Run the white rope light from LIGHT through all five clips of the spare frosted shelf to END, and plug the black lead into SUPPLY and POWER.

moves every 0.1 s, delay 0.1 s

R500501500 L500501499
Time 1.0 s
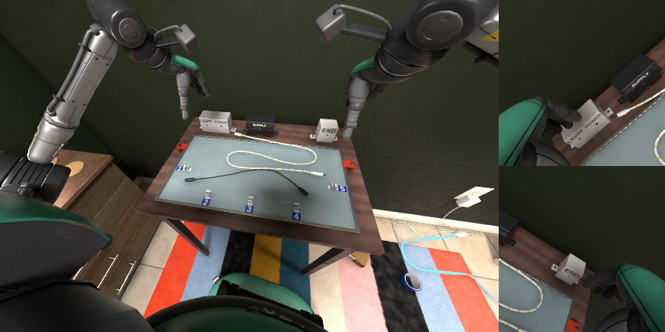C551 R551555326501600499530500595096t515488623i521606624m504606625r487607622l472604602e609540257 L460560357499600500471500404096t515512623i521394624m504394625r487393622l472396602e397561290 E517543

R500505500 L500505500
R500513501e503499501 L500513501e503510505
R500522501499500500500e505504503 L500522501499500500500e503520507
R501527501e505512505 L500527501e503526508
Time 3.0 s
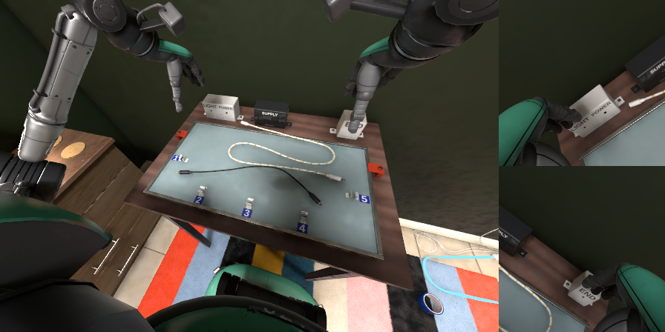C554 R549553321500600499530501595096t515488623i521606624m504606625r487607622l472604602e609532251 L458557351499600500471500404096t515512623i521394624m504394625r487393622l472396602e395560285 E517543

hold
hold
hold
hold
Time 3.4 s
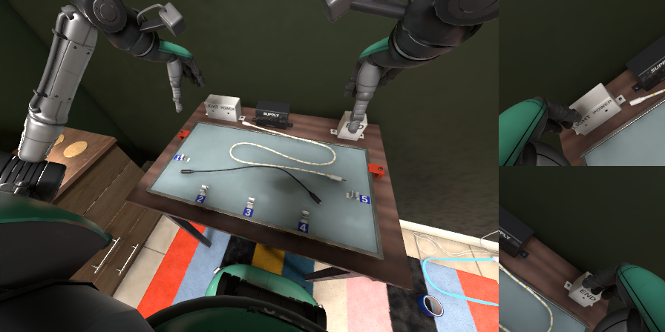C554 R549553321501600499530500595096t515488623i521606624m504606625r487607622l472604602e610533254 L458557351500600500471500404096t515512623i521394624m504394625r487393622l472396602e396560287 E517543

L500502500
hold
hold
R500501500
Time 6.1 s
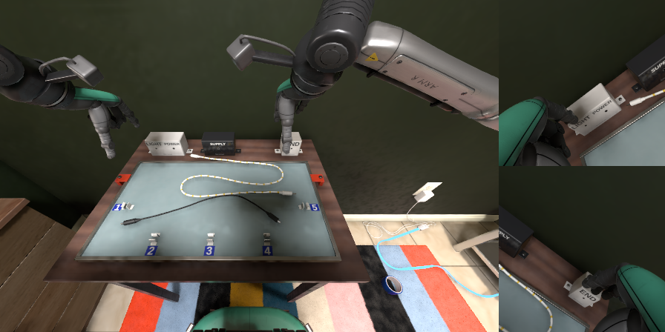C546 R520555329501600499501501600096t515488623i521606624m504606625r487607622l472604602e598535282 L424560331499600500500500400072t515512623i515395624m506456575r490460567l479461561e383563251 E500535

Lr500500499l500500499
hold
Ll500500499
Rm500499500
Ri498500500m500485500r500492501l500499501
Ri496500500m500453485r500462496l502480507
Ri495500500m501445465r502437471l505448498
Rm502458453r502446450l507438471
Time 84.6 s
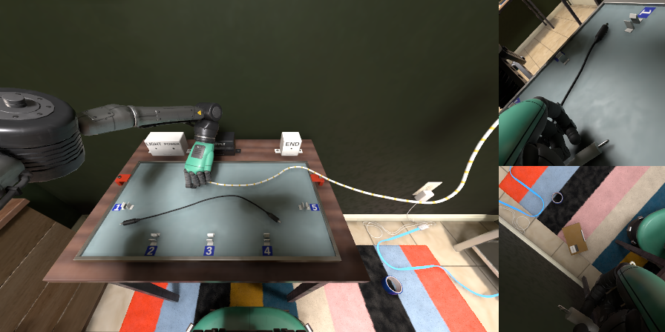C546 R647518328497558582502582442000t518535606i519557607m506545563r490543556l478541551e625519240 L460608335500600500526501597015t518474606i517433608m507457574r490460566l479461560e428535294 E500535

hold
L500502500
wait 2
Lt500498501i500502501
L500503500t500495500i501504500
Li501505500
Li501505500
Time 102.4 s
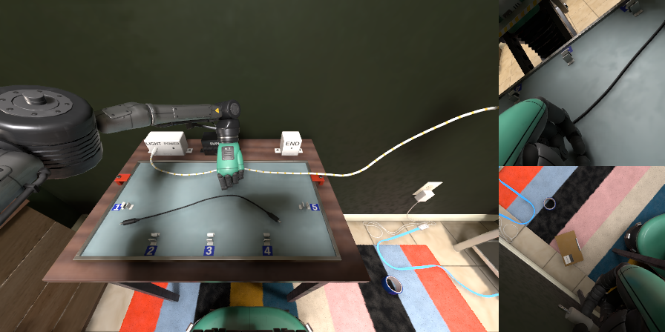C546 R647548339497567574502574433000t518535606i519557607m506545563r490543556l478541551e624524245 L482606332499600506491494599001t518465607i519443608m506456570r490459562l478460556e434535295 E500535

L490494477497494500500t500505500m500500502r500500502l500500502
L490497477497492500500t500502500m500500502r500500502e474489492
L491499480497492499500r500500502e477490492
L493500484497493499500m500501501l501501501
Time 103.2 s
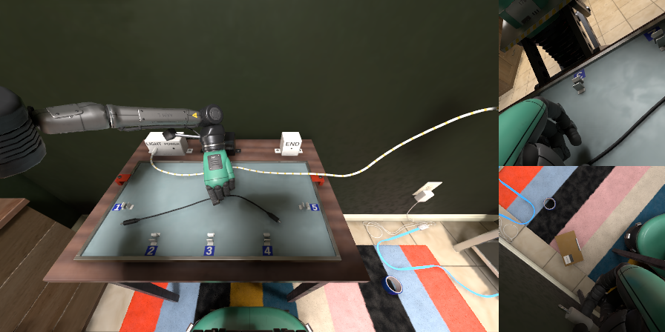C546 R647548340497567574502574433000t518535606i519557607m506545563r490543556l478541551e624524245 L476603319500600500477500597012t518472606i517434608m506457574r490460566l479461560e418531291 E500535

L500508500
L500515500
L500516500
L500512500
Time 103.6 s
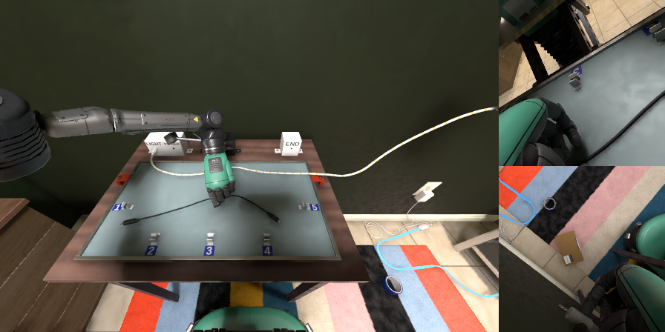C546 R647548340498567574502574433000t518535606i519557607m506545563r490543556l478541551e624524245 L476607320500600500477500597011t518471606i517434607m506457574r490460566l479461560e419532291 E500535

L500507500
hold
Lt500501500
Li500500501
Lt500498500i500502501
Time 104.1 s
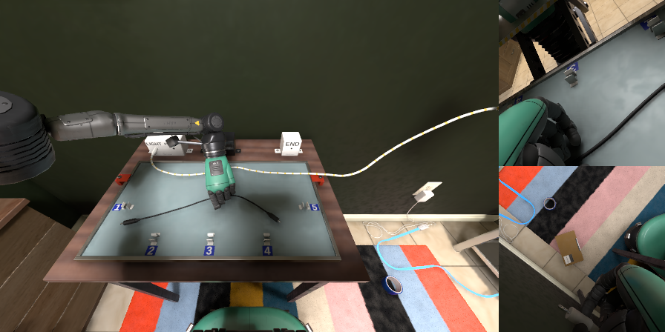C546 R647548340497567574502574433000t518535606i519557607m506545563r490543556l478541551e624524245 L476609320500600500477500597011t518472606i517434607m506457574r490460566l479461560e419533291 E500535

L500503500t500496501i501504501
L500504500
Lt500497500i501505500
Lt500498500i500505500
Lt500498500
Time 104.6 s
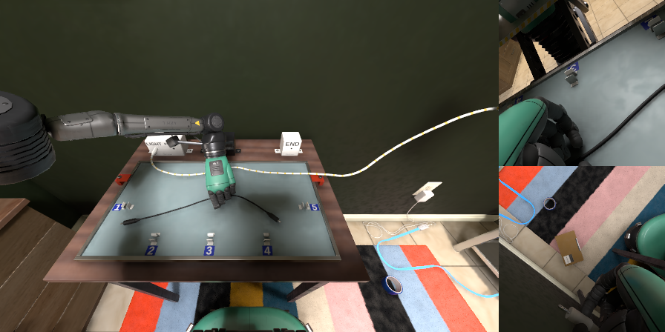C546 R647548340497567574502574433000t518535606i519557607m506545563r490543556l478541551e624524246 L476609320500600500477500597006t518468606i518438607m506457574r490460566l479461560e419533292 E500535

Lt500498500i500504501
Lt500497500i500504501
Lt500497500i500504501
Lt500497500i501504500
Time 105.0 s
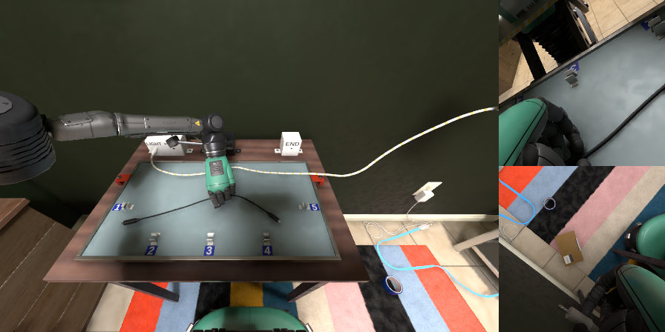C546 R647548340497567574502574433000t518535606i519557607m506545563r490543556l478541551e624524246 L476609320500600500477500597002t518466606i518442607m506457574r490460566l479461560e419534292 E500535

L499503501t500497500i501504500
L499499501t500497500i501504500
L500493502501501500500i500504500
L504484507503503500500t500497500i500504500
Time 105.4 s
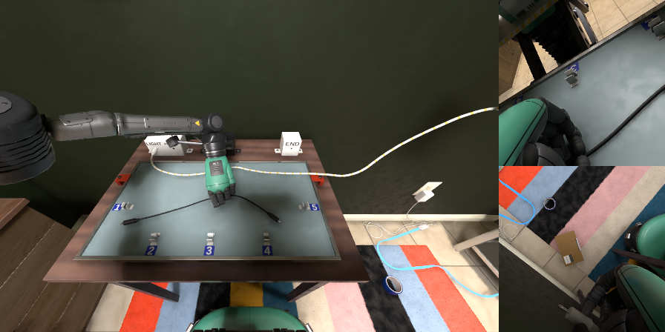C546 R647548339497567574502574433000t518535606i519557607m506545563r490543556l478541551e624524245 L476608319500600500477500597000t518462606i519446607m506457574r490460566l479461560e419533291 E500535

L508476514505505501500t500496500i500504500
L511473520508507502500t500496500i501504499
L512474524510508502500t500500499i500501499
L512478522509507501500t501492495i501507495m500500499r500500499l500500499
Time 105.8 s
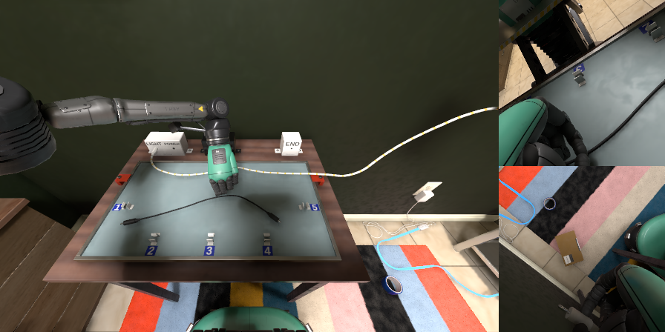C546 R647548340498567574502574433000t518535606i519557607m506545563r490543556l478541551e624524245 L479599325499600507483493598000t517460607i519449608m506457574r490460566l479461560e423529292 E500535

L509483517507505501500t502485490i502513490m500500497r500500497l500500497
L505491510504503501500t501488494i502510494l501500497
Lt501495497i501505497m500500497r500500497l501499497
Lt500499499i500501499m500500497r500500497l501499497
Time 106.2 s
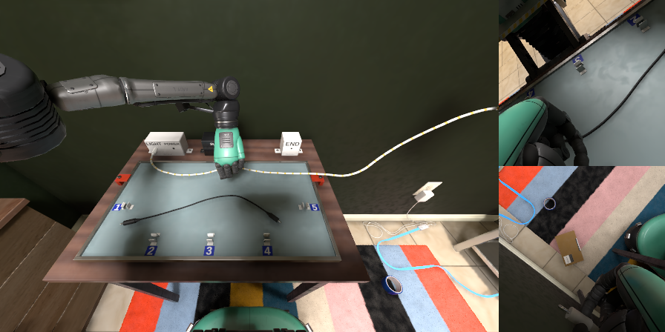C546 R647548340498567574502574433000t518535606i519557607m506545563r490543556l478541551e624524245 L483591333498599517491483598000t517459606i520450607m506457572r490460563l479461557e428525293 E500535

L499501500m500500497r500500497
L497501499t500499499i500500499
L488503494499500500500t500503500i500496500m500501500r499500500l501500500
L477505487498500500500t500509501i499488501m500500502r500500502l500501503
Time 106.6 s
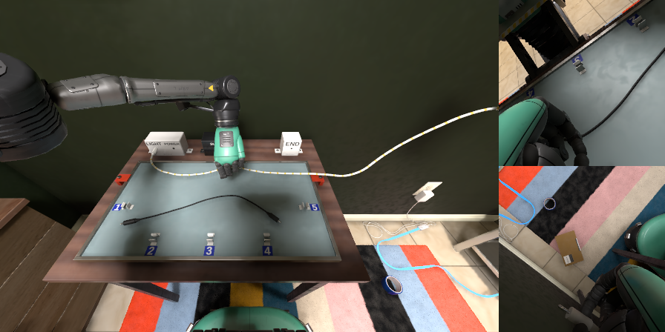C546 R647548339497567574502574433000t518535606i519557607m506545563r490543556l478541551e624524245 L482591333498598517491483598000t517460606i519449607m506456568r490460560l479460554e428524293 E500535

L465506481497500499500t500513501i498484501m500499504r500499505l500501504
L457506477496500499500t500512500i498487500m500500505r500499504e459493482
L454507475496499500500m500500504r500499503e459493479
L454507475496499500500r500500502l500500502
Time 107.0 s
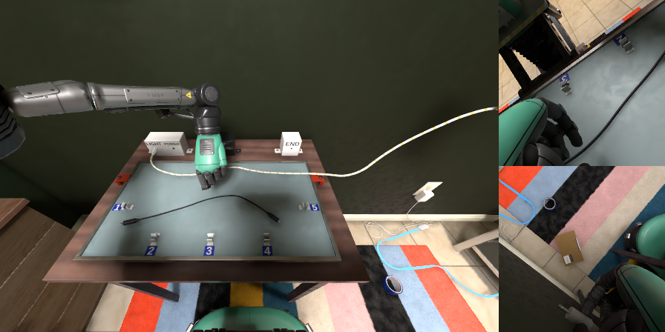C546 R647548339497567574502574433000t518535606i519557607m506545563r490543556l478541551e624524245 L469593325499599514491486599012t517472607i518434608m506456572r490459564l479461558e415524288 E500535

L454508475496500500500t500501500
L453507475495500500500t500499500
L454507476495500500500i500501500
L454508475495499500500
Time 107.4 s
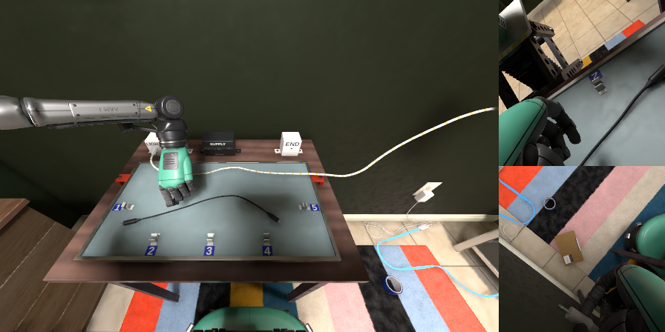C546 R647549340497567574502574433000t518535606i519557607m506545563r490543556l478541551e624524245 L450596315500600509491491599016t517475606i517431608m506457574r490459566l479461560e398525278 E500535

L454508475496499500500
L455507476496500500500e474502468
L462506480496500500500e481501474
L471505484
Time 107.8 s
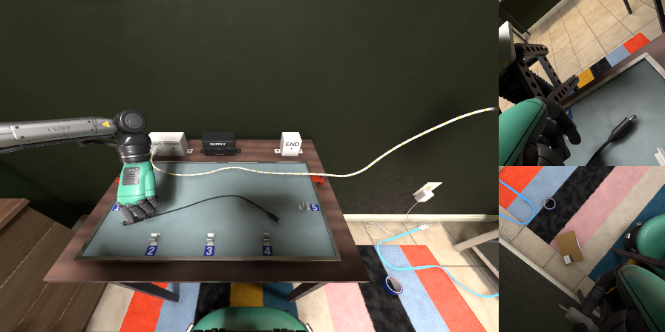C546 R647549340497567574502574433000t518535606i519557607m506545563r490543556l478541551e624524245 L430599304500600503490497599015t517474606i517432608m506457574r490459566l479461560e386527265 E500535

L483504491
hold
hold
hold
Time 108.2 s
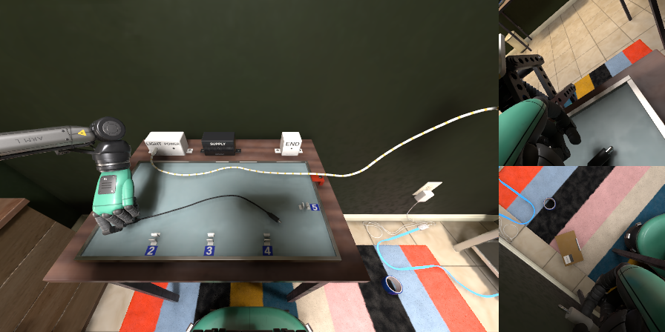C546 R647548339497567574502574433000t518535606i519557607m506545563r490543556l478541551e624524245 L422600300500600501490499599015t517474606i517432608m506457574r490459566l479461560e382528259 E500535

L501511500499500500500
L500520500
L500521500
L500515501
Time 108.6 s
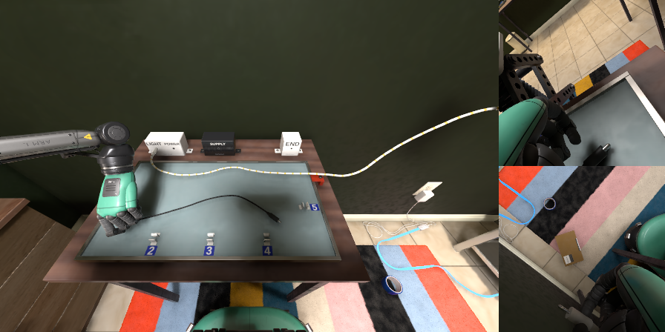C546 R647548340498567574502574433000t518535606i519557607m506545563r490543556l478541551e624524245 L422604300500600500490500599015t517474606i517432608m506457574r490459566l479461560e383529261 E500535

L500511500
L500508500
L500505500
hold
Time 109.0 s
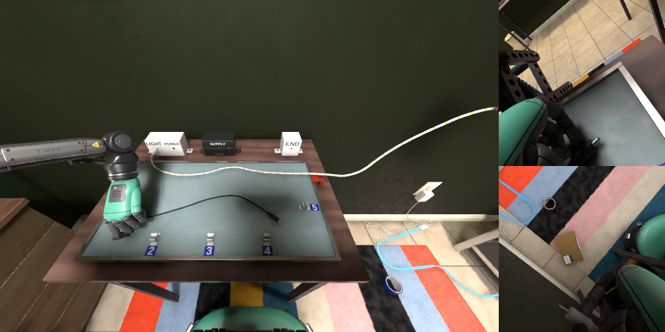C546 R647548339498567574502574433000t518535606i519557607m506545563r490543556l478541551e624524245 L422609300500600500490500600015t517474606i517432607m506457574r490459566l479461560e383531262 E500535

hold
Lt500496500i500505500
hold
hold
Lt500497500i500504500
